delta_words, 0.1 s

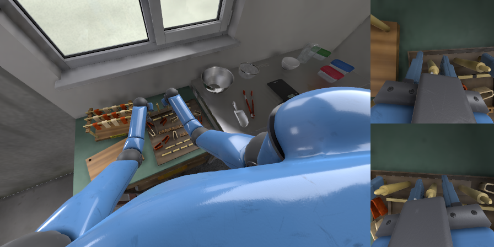R -142 743 606, -28 88 39, 81 0 59, 39. L -271 743 551, -8 88 47, 98 0 18, 39. Base. Camera 827, 0 86 50, 100 0 0

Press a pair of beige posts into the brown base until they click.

R left 4 down 14 away 5 tipaway 0 L left 1 down 13 away 7 tipaway 0 B500500500
